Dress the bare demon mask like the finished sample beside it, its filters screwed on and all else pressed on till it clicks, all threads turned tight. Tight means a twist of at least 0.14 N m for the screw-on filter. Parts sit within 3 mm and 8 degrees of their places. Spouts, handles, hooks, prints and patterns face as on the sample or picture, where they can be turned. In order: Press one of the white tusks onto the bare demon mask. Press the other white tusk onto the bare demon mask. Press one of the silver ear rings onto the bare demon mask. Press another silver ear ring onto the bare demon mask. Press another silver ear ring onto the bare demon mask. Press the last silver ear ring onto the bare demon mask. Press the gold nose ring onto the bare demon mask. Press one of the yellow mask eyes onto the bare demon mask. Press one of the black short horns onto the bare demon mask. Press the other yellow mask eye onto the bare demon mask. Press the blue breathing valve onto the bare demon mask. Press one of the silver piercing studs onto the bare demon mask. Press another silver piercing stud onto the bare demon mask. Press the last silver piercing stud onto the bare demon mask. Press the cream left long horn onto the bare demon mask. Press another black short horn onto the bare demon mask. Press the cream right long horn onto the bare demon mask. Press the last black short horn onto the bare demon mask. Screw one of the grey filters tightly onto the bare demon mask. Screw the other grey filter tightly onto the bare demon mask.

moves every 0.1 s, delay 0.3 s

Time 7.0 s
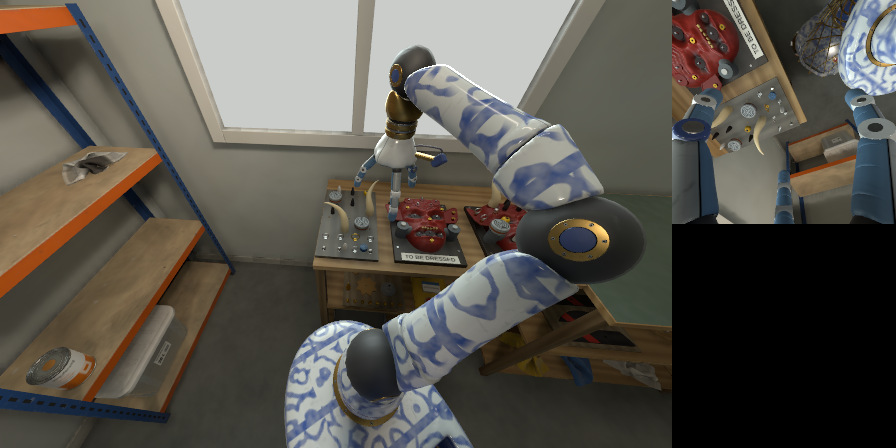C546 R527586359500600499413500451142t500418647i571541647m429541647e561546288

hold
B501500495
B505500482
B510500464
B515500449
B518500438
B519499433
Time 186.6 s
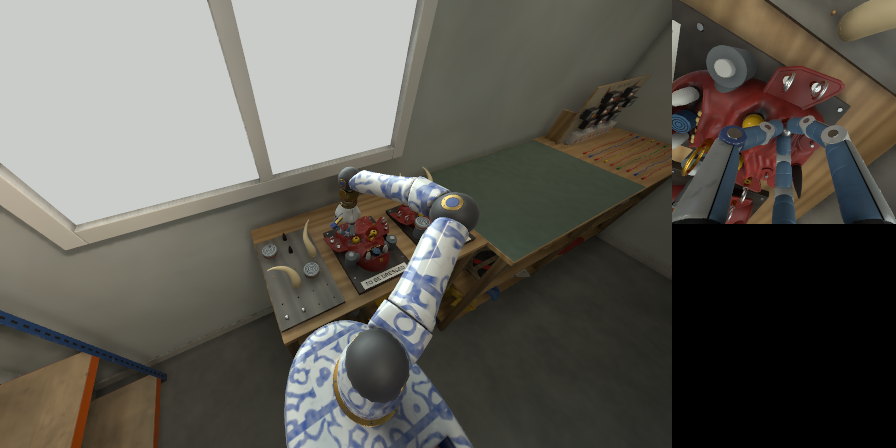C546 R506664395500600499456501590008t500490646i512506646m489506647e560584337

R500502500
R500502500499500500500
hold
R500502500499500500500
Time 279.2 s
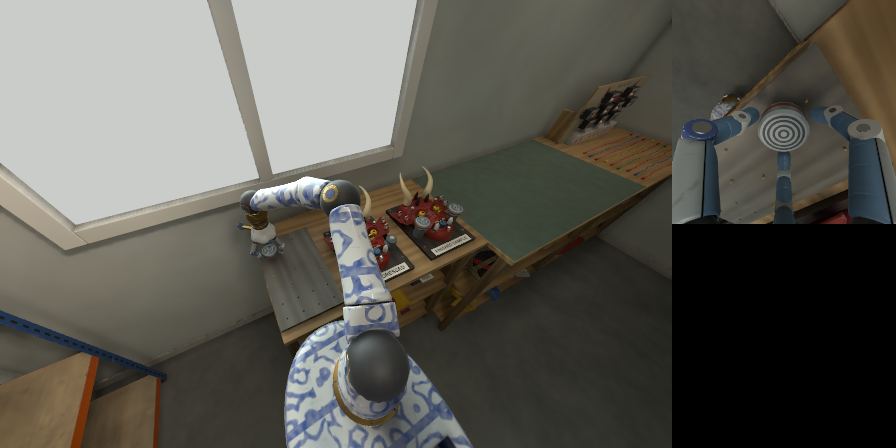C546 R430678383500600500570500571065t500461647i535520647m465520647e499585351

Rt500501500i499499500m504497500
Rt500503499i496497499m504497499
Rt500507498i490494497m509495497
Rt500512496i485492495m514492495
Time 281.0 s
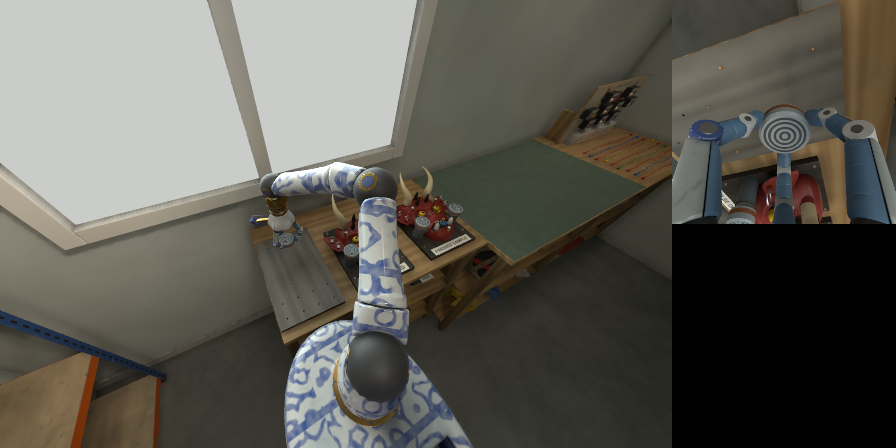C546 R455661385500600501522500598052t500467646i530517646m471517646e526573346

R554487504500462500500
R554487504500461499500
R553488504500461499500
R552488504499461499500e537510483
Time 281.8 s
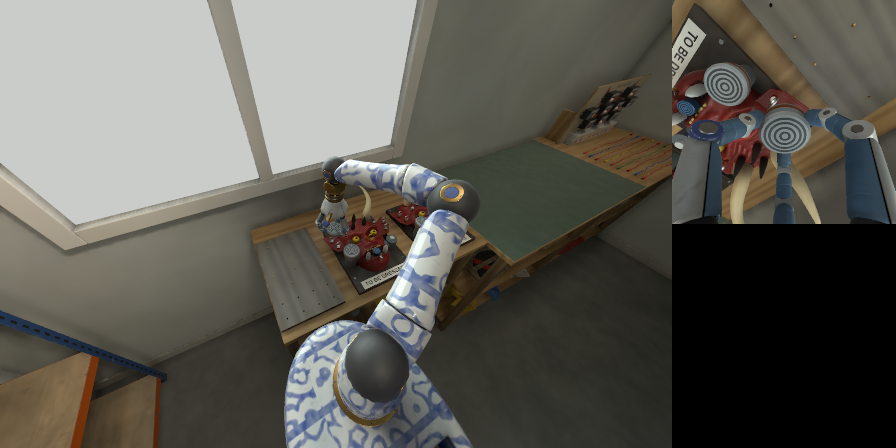C546 R497650388499600500427499568052t500467646i530517646m471517646e558575334

R555491504500463499500
R555496504500464499500
R555502504500466499500
R550512503500469499500e514508487
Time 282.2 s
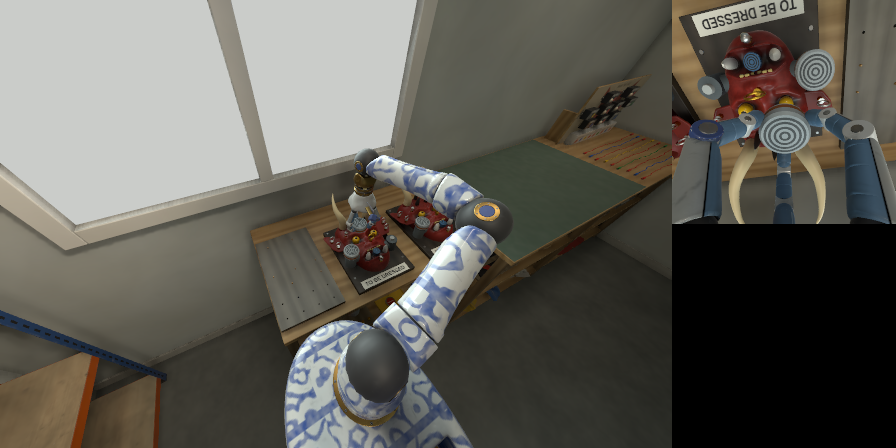C546 R523645390499600500401499511052t500467646i530517646m471517646e573580323

R543521503500472499500e511508490
R530528502500477499500e507505493
R517530502500482499500e504505497
R507523501500488499500e501503500
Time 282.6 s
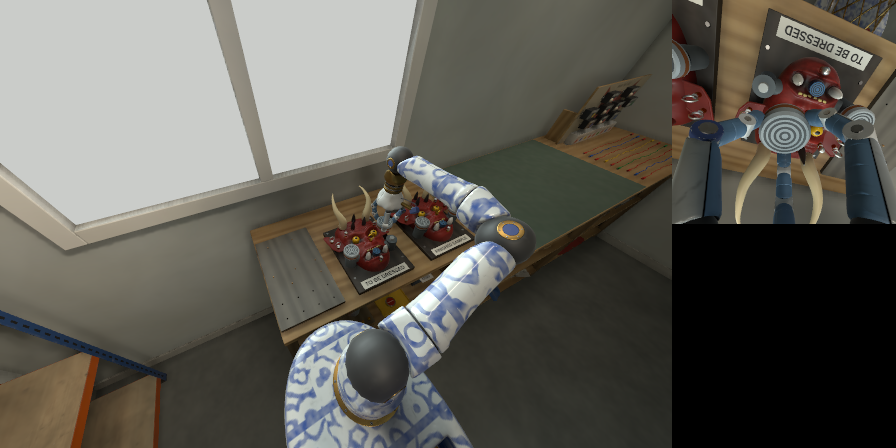C546 R545647392499600500407499464052t500467646i530517646m471517646e580585317

R502515500501493499500
R501507499
R500502499500499500500
Rm514493495
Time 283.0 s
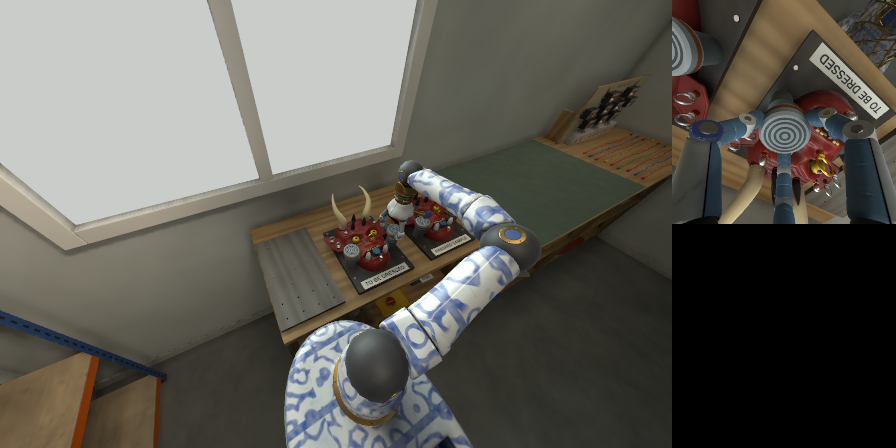C546 R551658392499600499417499444052t500467646i530518646m471517646e581587317

hold
R500500501
R499500502
R499501503
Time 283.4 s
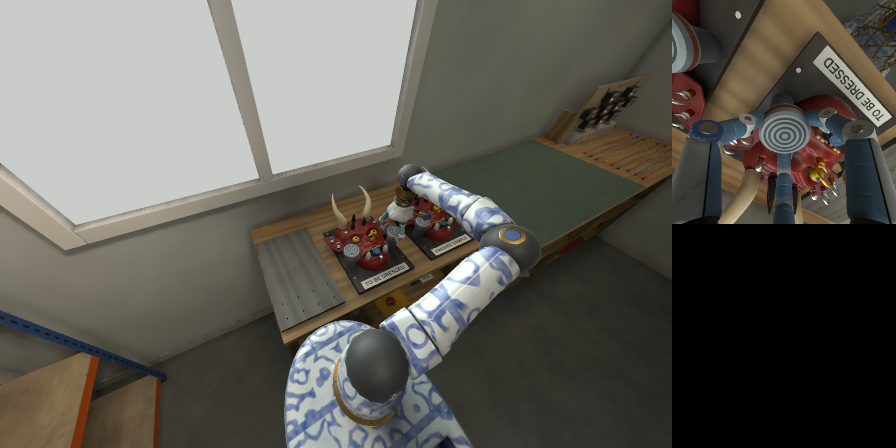C546 R552659392500600500419500441052t500467646i530517646m471517646e582587317

R499501503
R499502503
R499503502
R499504501
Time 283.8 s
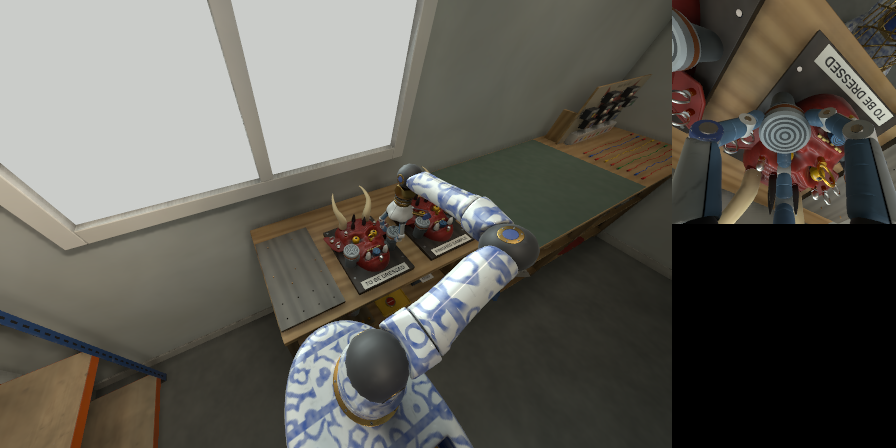C546 R552660393500600500419500441052t500467646i530517646m471517646e581588318

R499504500
R500504500
R500503500
R500502500
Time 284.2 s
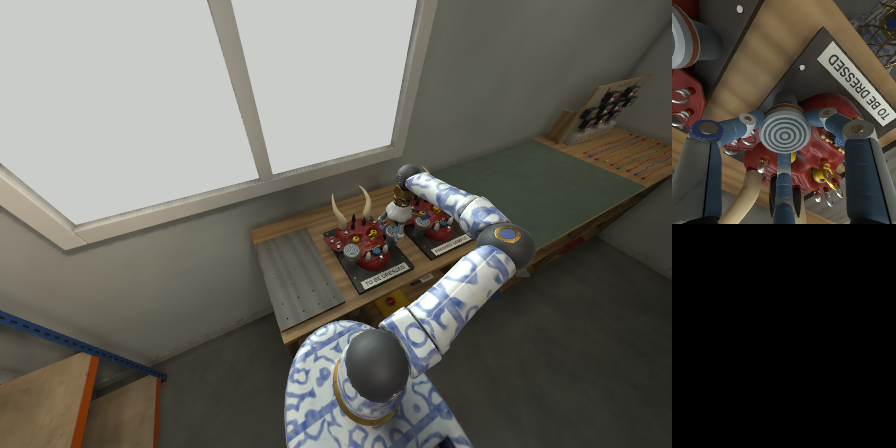C546 R551661394500600500419500441052t500467646i530517646m471517646e581588318

hold
R500500500
hold
hold
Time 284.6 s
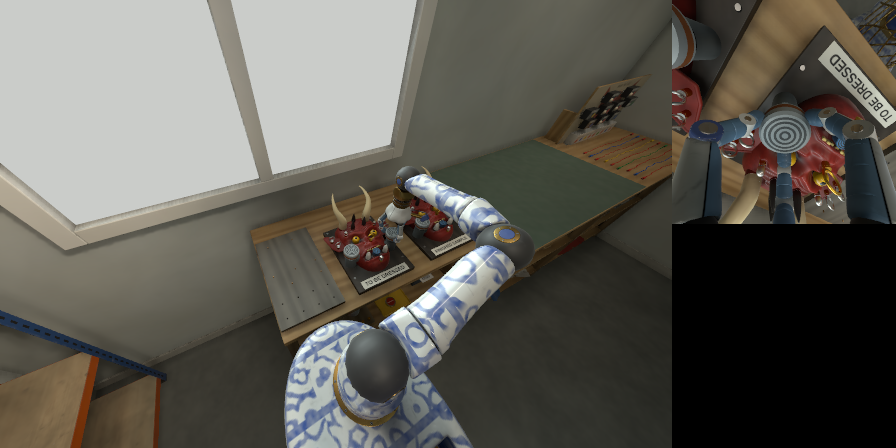C546 R551662393500600500419500441052t500467646i531517646m472517646e581589319

R500500500501523500500
R499500500501546500500
R499500500500555500500
R499500500500555500500
R499500500501556500500
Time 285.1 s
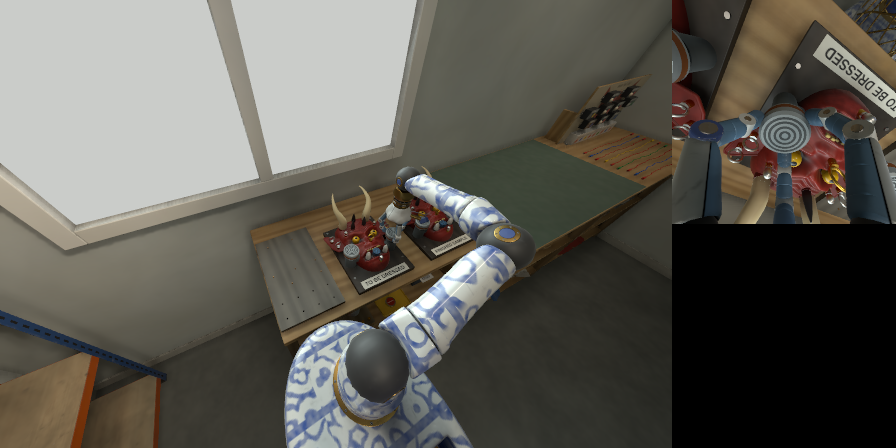C546 R551663394500600500404500471052t500466646i531517646m472517646e580587318

R499500500501556500500t500511497i485494496m512493496
R499500500500556501500
R499500500500556501500
R499500501501556500500
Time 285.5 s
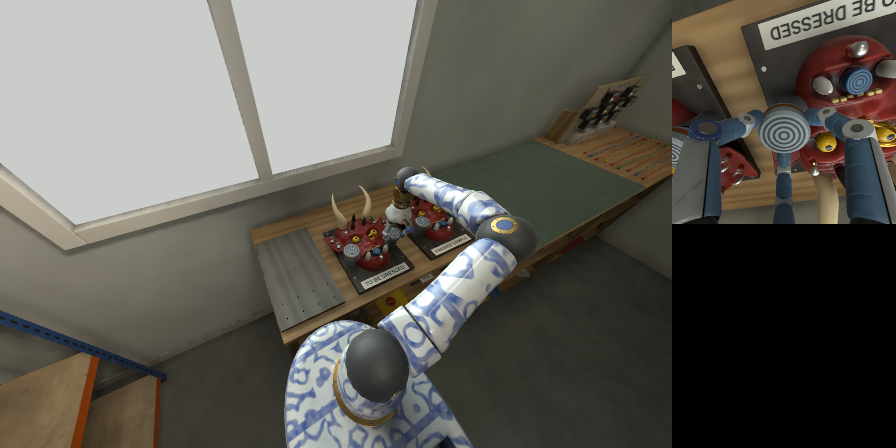C546 R551663393501600500409500540052t500466646i530516646m471516646e578583319

R499500501501555500500
R498500501501555501500
R498500501500555501500
R498500501500556500500i488493496m515495495
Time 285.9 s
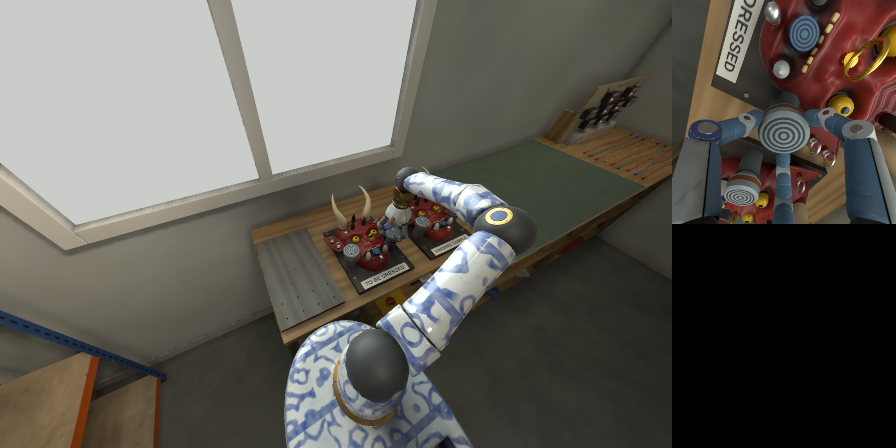C546 R551663393501600500477500597052t500466646i529517646m470515646e574576319

R498500501501556500500
R498500501501556500500
R498500501501555501500
R498500502501556501500
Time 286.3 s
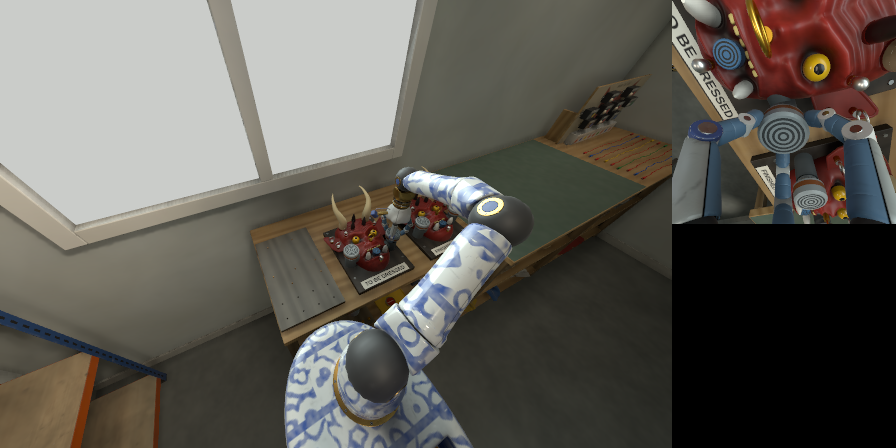C546 R551663393500600500556500583052t500466646i529517646m470516646e569570320

R499500502501556500500e491493503
R499500502500556500500i489491496
R499500502500556500500e497498502
R499500502501556500500e500500500
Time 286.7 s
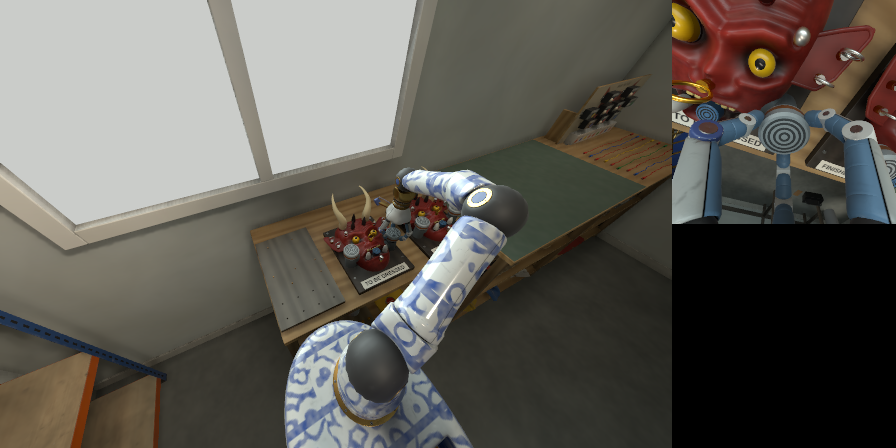C546 R551663393500600500599500516052t500467646i529518646m470517646e564566321

R499500502501556500500e499499500
R499500502501556500500
R499500502501552500500i487490495m515492495
R500499501501533500500
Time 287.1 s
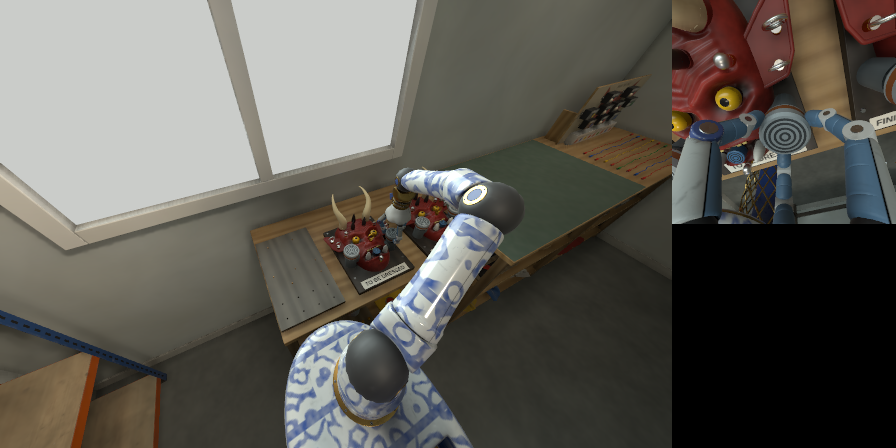C546 R551663393500600500579500439052t500467646i530518646m471518646e563565321

hold
R500500501500502500500
hold
hold
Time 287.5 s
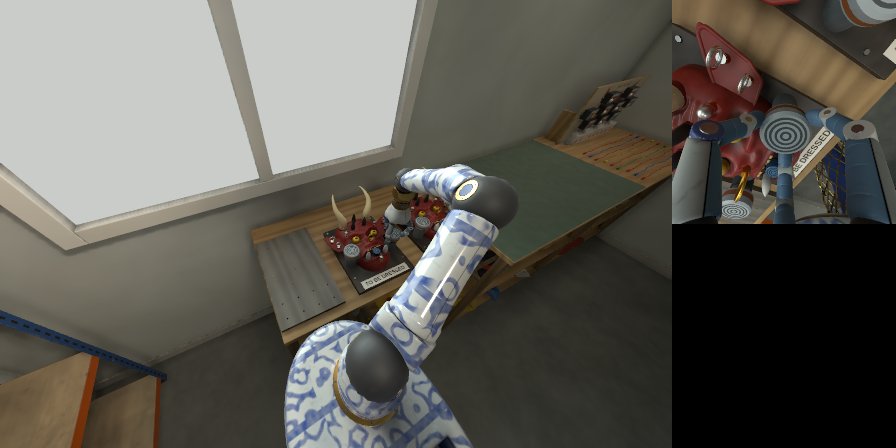C546 R551664393500600500540500408052t500468646i531518646m471518646e560563322

Rt500507498i489493497m510493497
Rt500502499i496498499m503498499
Rt500499500i501500500m499500500
Rt500499500i501500500m499501500
Rt500498500i502500500m499501500
Rt500497500i502501500m499501500
Rt500494500i505503500m495502500
Rt500494500m494502500
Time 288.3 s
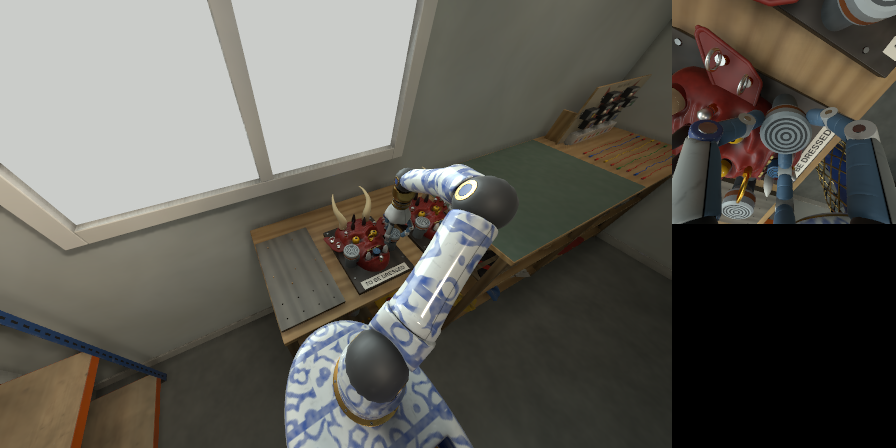C546 R551664393501600500540500408056t500466646i532519647m469520646e560563322

Ri502501500m496501500
hold
R500499500500496500500t500499500
R500499500500479500500
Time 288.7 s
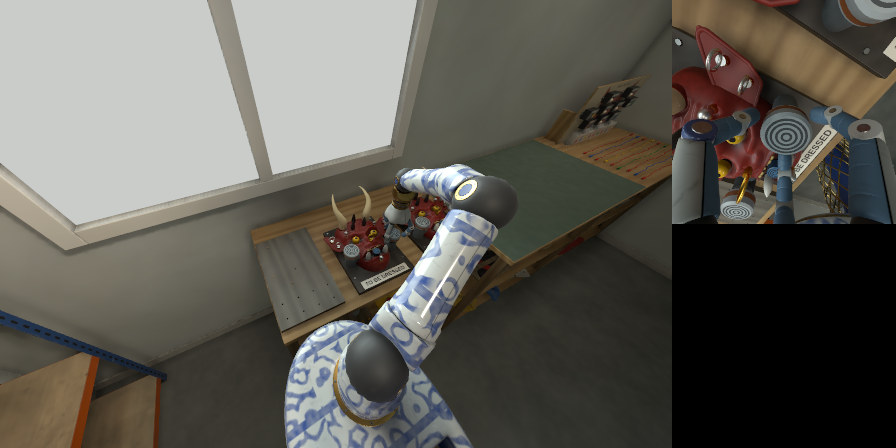C546 R551664394501600500540500408067t500459646i536521646m465521646e560563322

R500500500500460500500
R500501500499450500500
R500500500499448500500
R500500500500448500500
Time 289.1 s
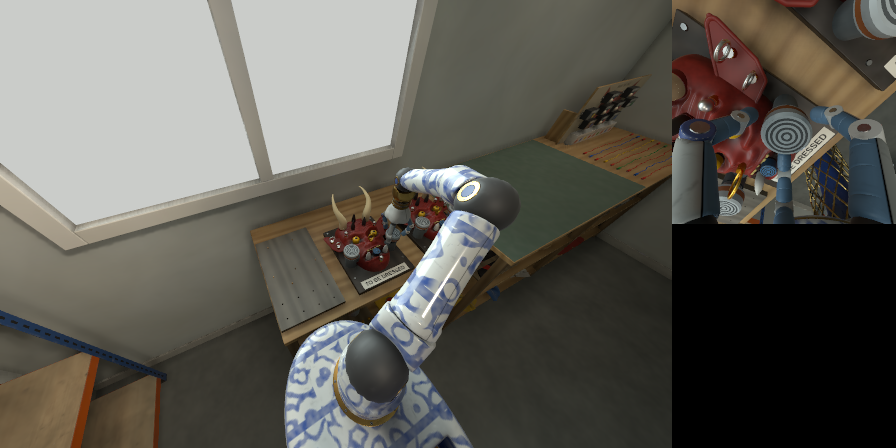C546 R551663394500600500565500424067t500459646i536521647m464521646e562564321

R500500499500447500500
R500500500500447500500
R500500500500448500500
R500500500500448500500
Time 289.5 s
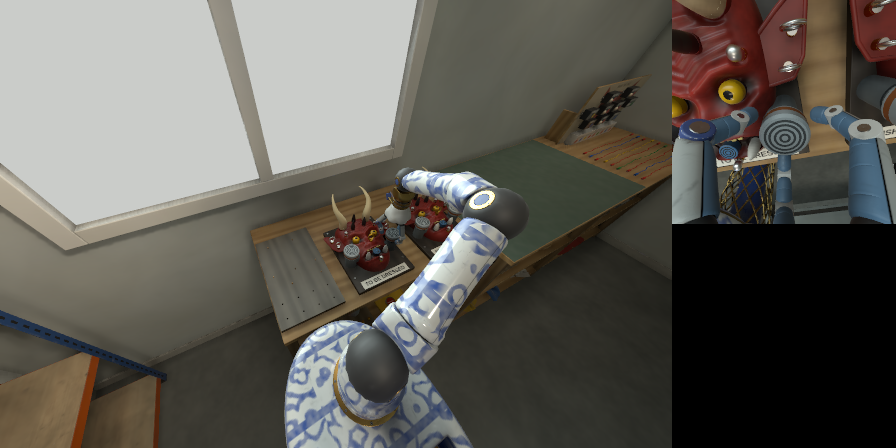C546 R551664394500600500600500491067t500459646i536521647m464521646e568569320

R500500500499447500500
R500500500499448499500
R500500500500448499500
R500500500500448500500
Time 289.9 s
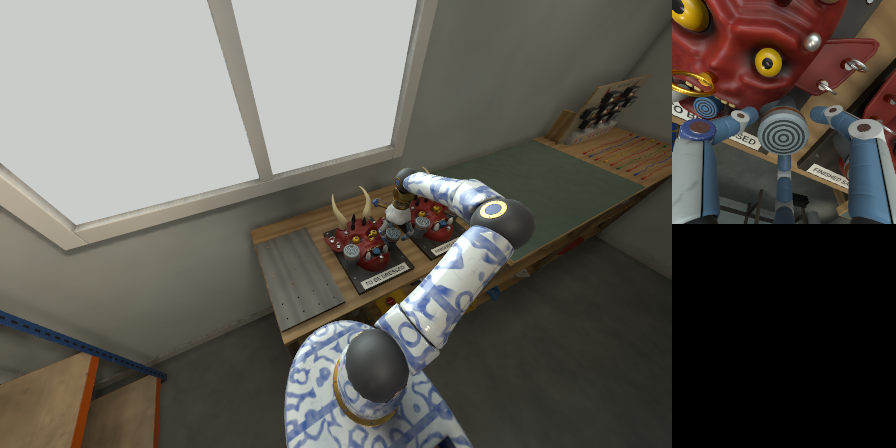C546 R551663394500600500583500555067t500459646i536521647m464521646e572573319

R500500500500448500500
R500500500499448500500
R500500500499448500500
R500500500500448500500
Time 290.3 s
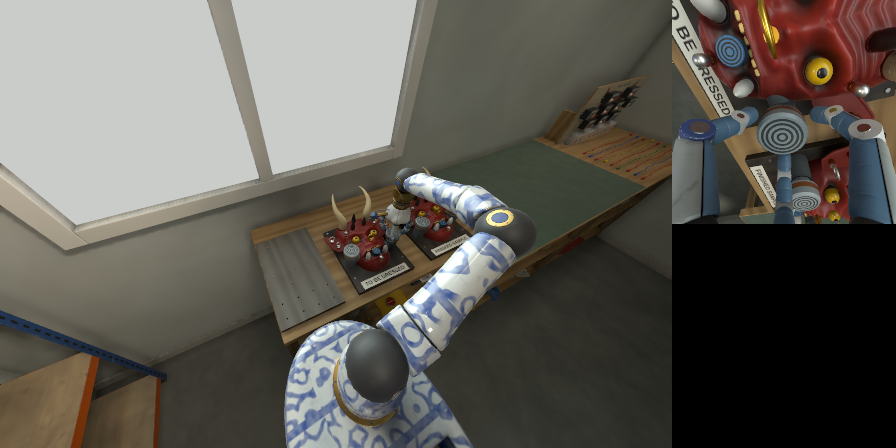C546 R551664394500600500522500598067t500459646i536521647m464521646e576578319

R500500500500448499500
R500500500500448499500e506513500
R500500500500448500500
R500500500500448500500e501503500
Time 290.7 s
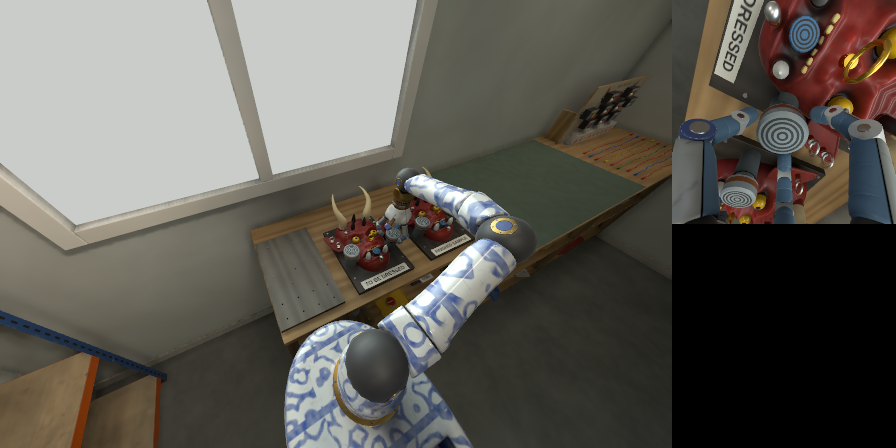C546 R551663394500600500440500580067t500459646i536521647m464521646e579584319

R500500500500448499500
R499500500500448499500
R500500500499447500500e499498500
R500500500499448500500
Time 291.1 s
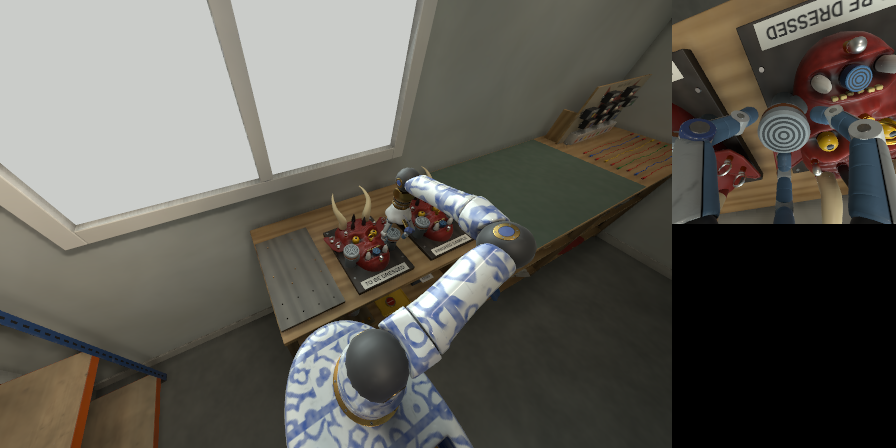C546 R551663394500600500401500516067t500459646i536521647m464521646e580587319

R500499500500448499500e500499500
R500499500500448500500e499496499
R500500499500451500500
R500500500500469500500
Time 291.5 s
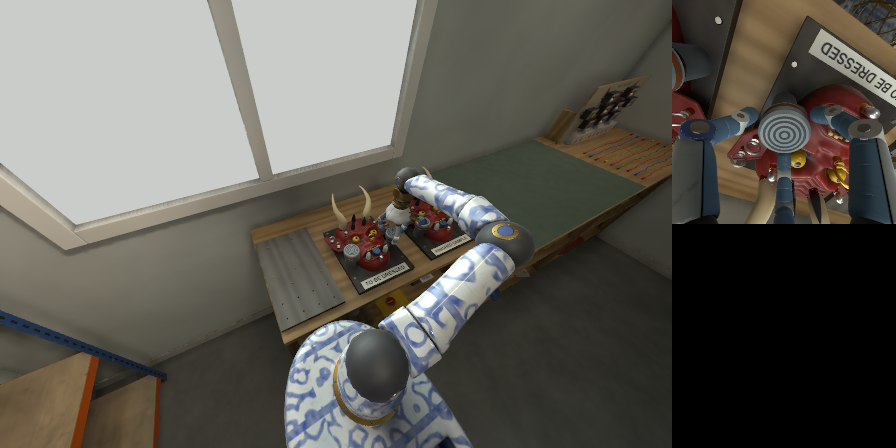C546 R551663394500600500418500443067t500459646i536521647m464521646e580587319

R500500500500488500500
hold
Rt500502500i498499500m502498500
Rt500504500i496498500m504497500
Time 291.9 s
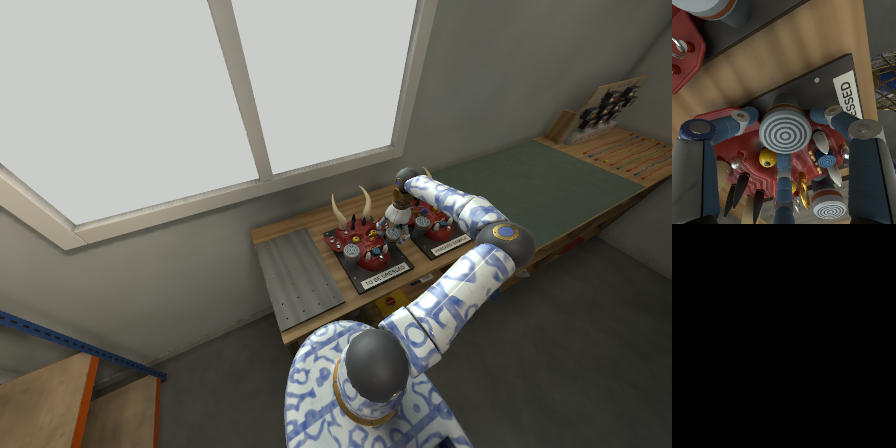C546 R551663394500600500453500412067t500459646i536521647m464521646e580587319

Ri496498500
Rt500504500i496498500m504498500
Rt500504500i496497500m504498500
Rt500504500i496497500m504498500
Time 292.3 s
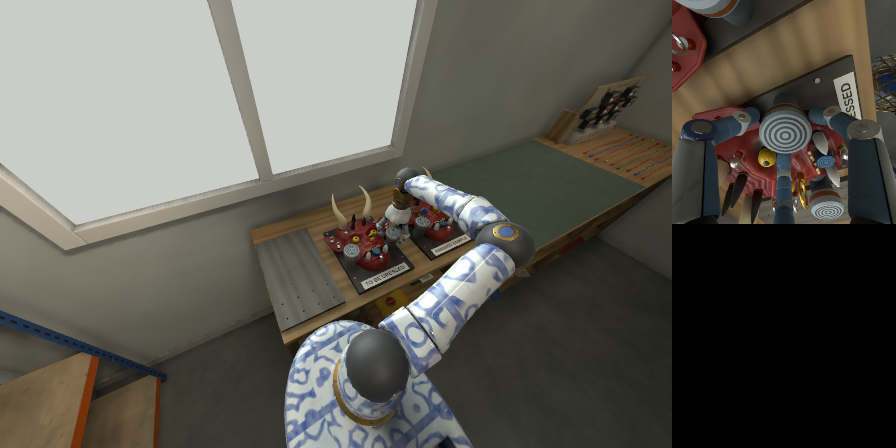C546 R551664393500600500453500412062t500461646i534520647m467519646e580587319

Rt500504500i501500500m504498500
Rt500500501i498499499m501499500
Rt500504499i492496498m506497498
Rt500508497i486492496m511494496
Rt500511496i484491495m513492495
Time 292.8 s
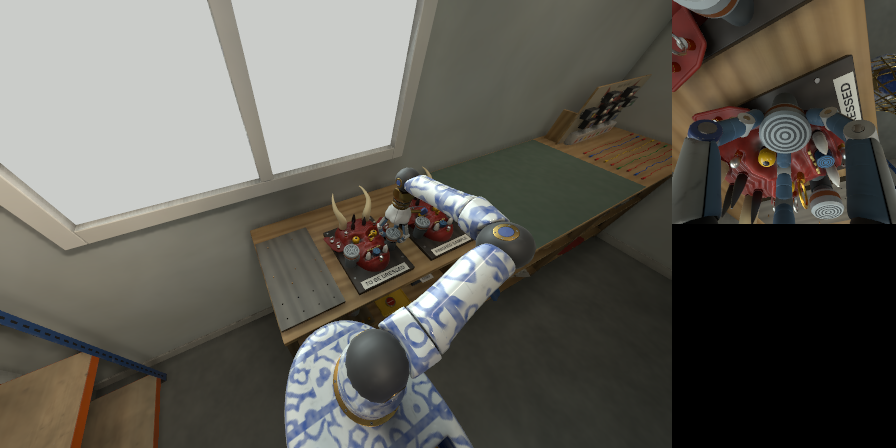C546 R551663393500600500453500412053t500466647i531518647m471517646e580587319

Rt500510497
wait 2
R500499500500522500500
R500499500501545500500
R500499500501554500500
R500499500500554500500
R500500500500554500500
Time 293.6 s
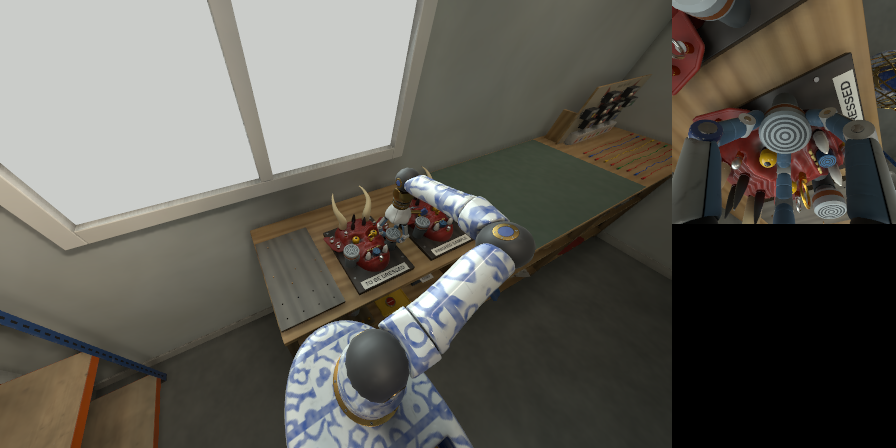C546 R551664393500600500443500418052t500467646i531518646m471516646e580587319

R499499500500554500500
R499499500501555501500m513494496
R499499500501555501500
R499499500500554500500
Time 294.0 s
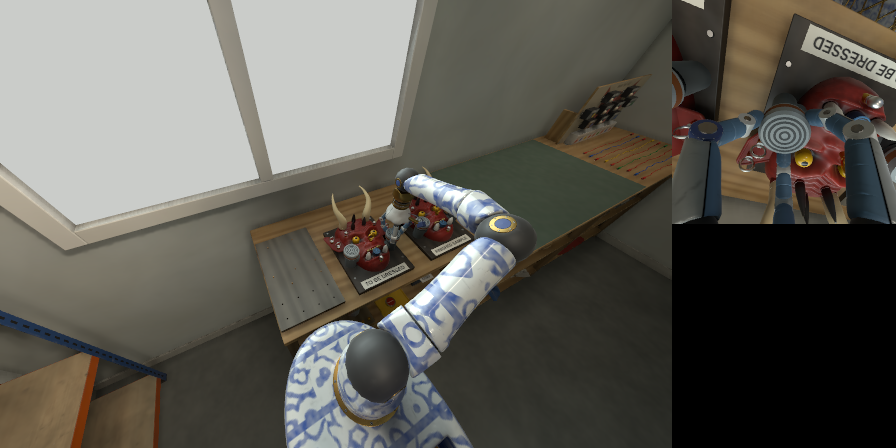C546 R551664393501600500402501482052t500466646i531517646m472516646e577581319

R499499500500554500500
R498499500501554500500t500511497i487492496m513495496
R498500500501554501500
R498500501501554501500
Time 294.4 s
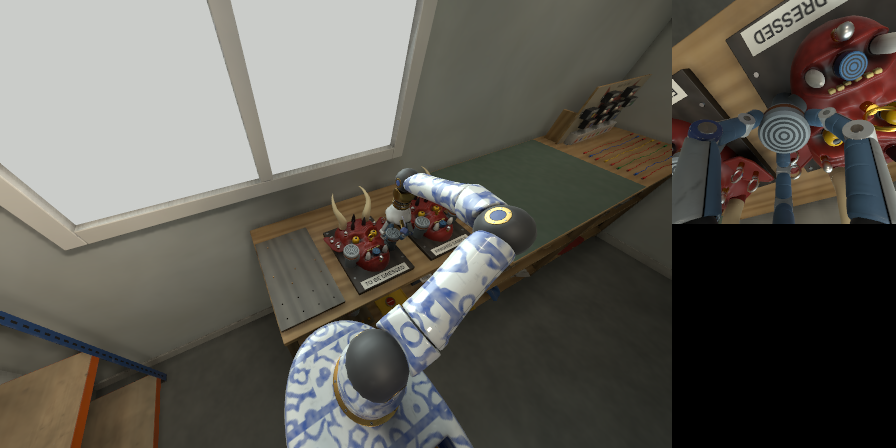C546 R551664393501600500425501566052t500466646i530517646m471515646e573575319

R498499501500554501500
R498499501500554500500
R498500501501554500500
R497499501501554500500
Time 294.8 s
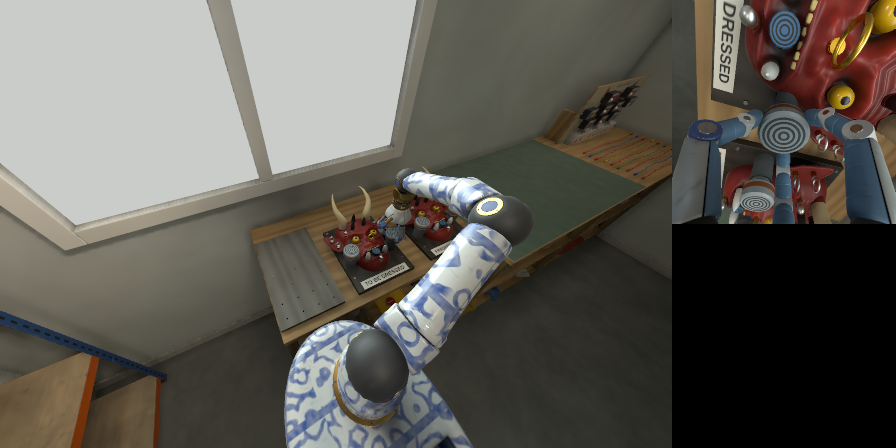C546 R551664393500600500495500600052t500466646i530517646m471515646e568570320

R497499501501554501500e492494502
R498500502501554501500m515495496e499499500
R498500502501555500500e499500501
R498500502501554500500e499500501
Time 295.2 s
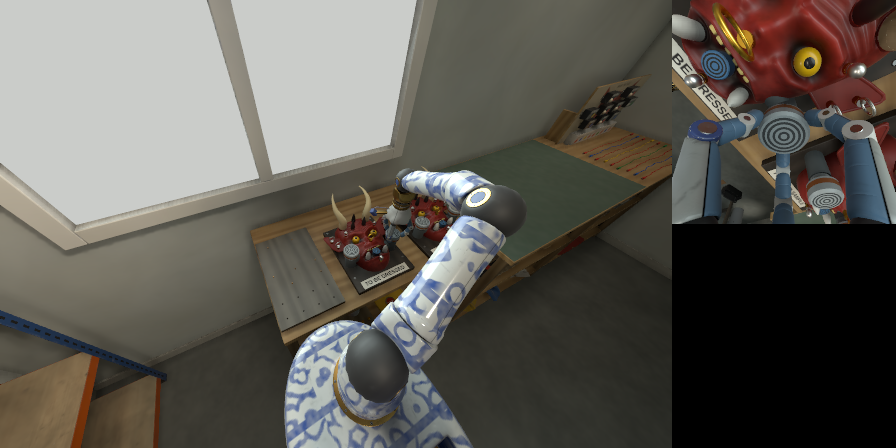C546 R551664393500600500568500573052t500466646i529517646m470516646e564566321

R498499502501552500500e502502500
R499499502501540500500i489490496m516494495
R499500502501527500500
R499500502501520500500i486492495m514491495
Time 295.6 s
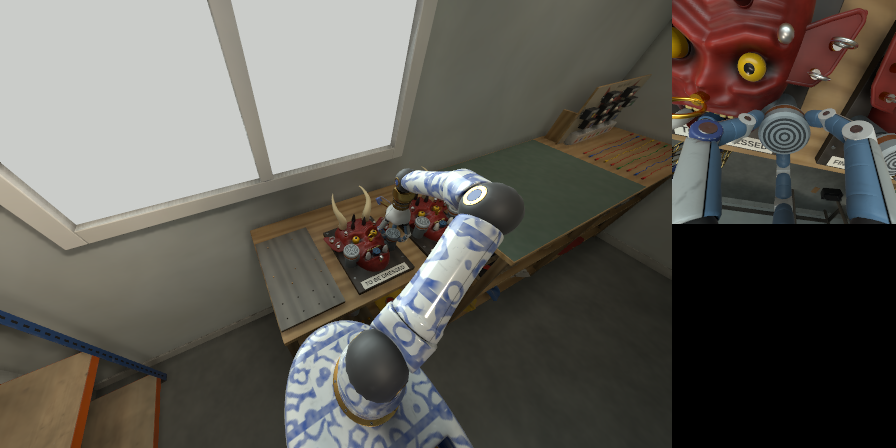C546 R551664393500600500600500503052t500467646i530518647m471517646e564566321

R500500502500518500500i485494495m512489495e501502501
R500499502500514500500t500509497i484497495m510486495
R499499501500509500500i484499496m510484495e504503499
R499499501501507500500
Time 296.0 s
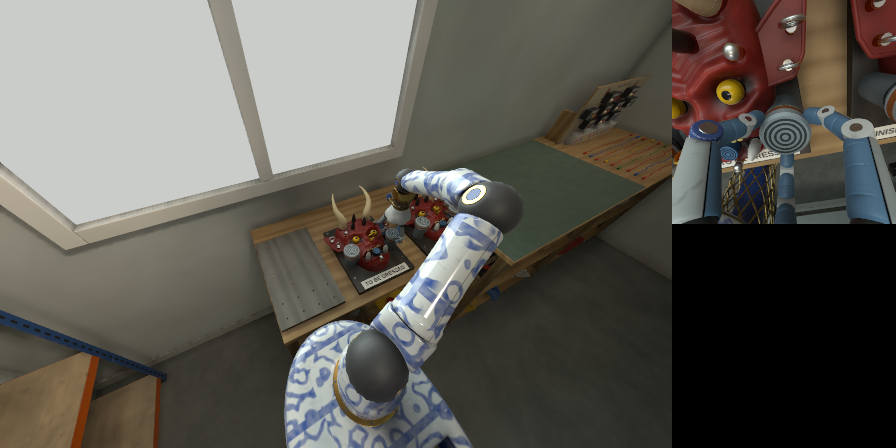C546 R551664393500600500594500466052t500467646i532514647m473522646e563565321

R500500500500500500500i484500496m510483495
hold
R499500500500498500500
Ri485500496m511484495
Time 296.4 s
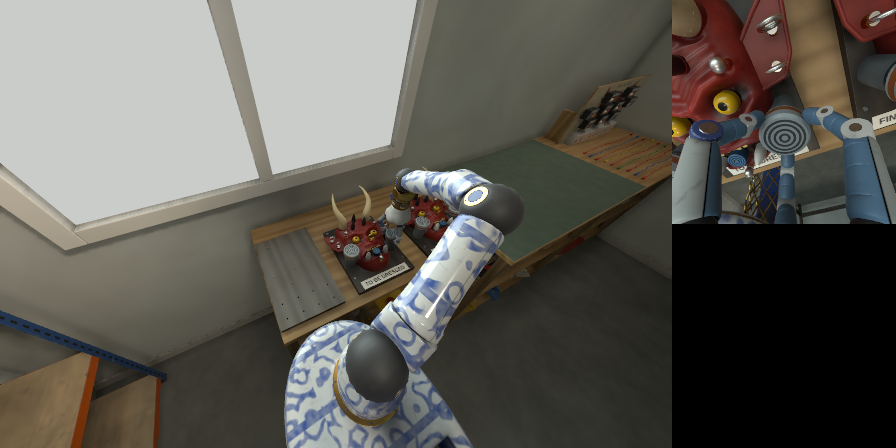C546 R551664393500600500588500452052t500467646i530514646m472521646e564566321

hold
Ri485501496m510483495
R499499499500503500500
R499499499500506500500
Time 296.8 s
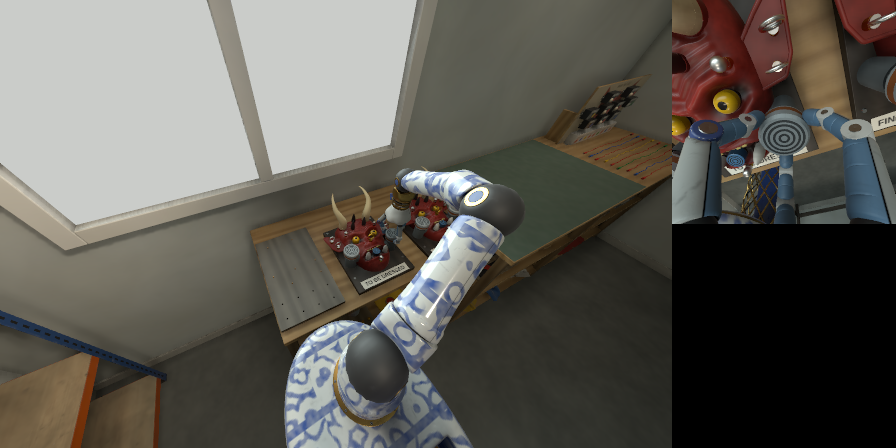C546 R551664393500600500589499455052t500467646i529515646m471520646e565567321

R499500499500506500500i485502496m510483494
hold
hold
Rt500507498i487501497m509486496
Rt500503499i494501499m504494499
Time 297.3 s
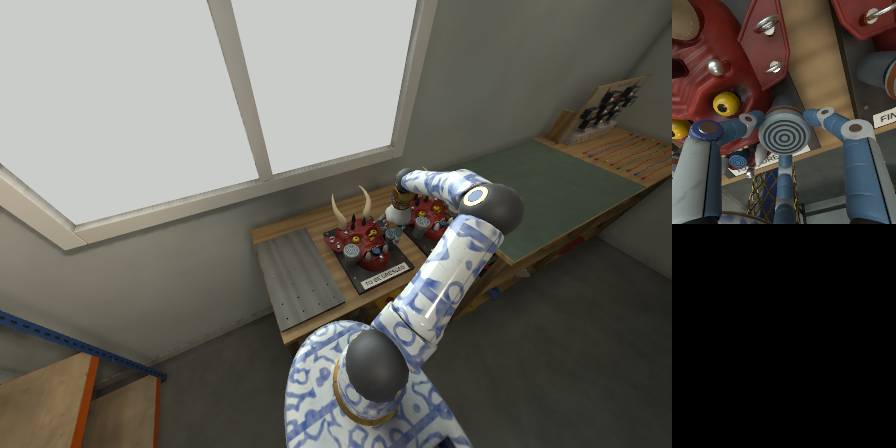C546 R551664393500600499587499450052t500467646i530516646m471519646e564566321

Rt500499500i501500500m500501500
Rt500499500m499501500
R500500500t500498500i501501500m498501500
Rt500498500i501502500
Rt500495500i503503500m496501500
Rt500494500i504504500m495501500
hold
Rt500497501
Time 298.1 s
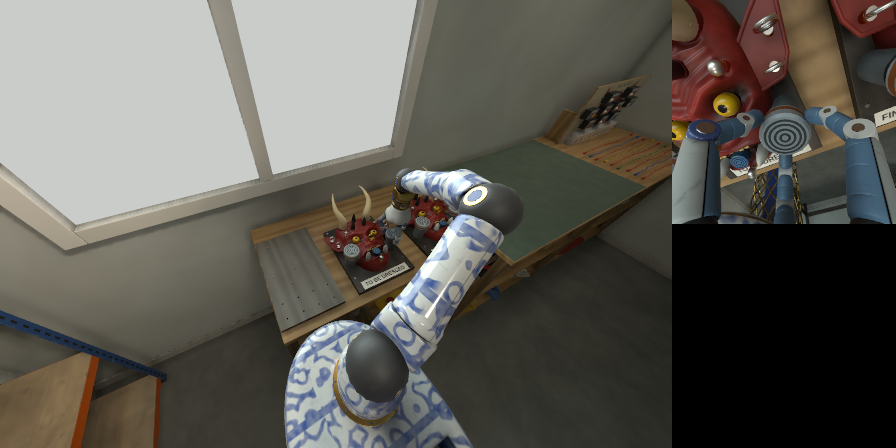C546 R551664393500600499586499449057t500465646i533517647m469520647e564566321

R500499500m499500500
hold
R500497500
R500489500
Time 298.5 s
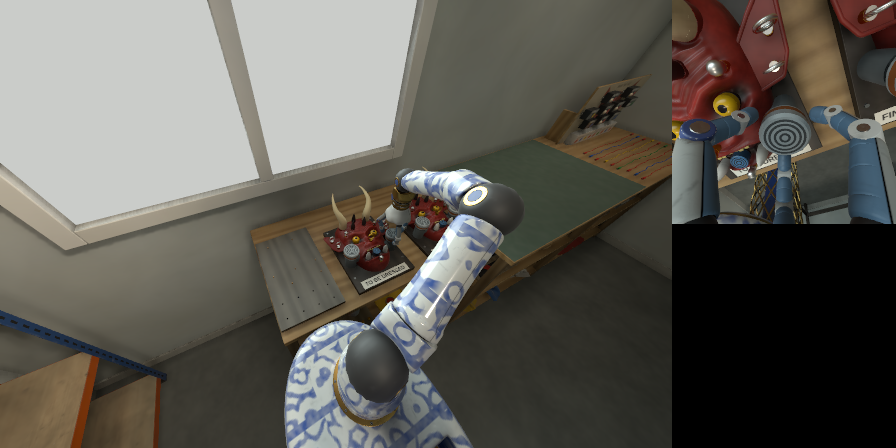C546 R551664393500600499586499449067t500458647i536520647m464521646e564566321

R500479500
R500466499
R500454499t500499500i501501500m499500500
R499448497t500493500i506504500m494503500
